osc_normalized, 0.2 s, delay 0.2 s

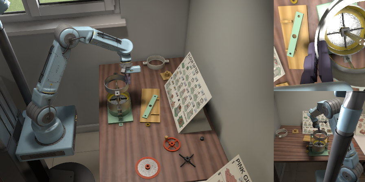R 514 166 227, 0 -42 -91, -100 1 0, 3. Camera 468 -950 1153, 6 74 -67, 99 -12 -4

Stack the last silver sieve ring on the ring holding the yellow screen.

[0.001, 0.000, -0.016, 0.000, 0.000, 0.000, 1.00]
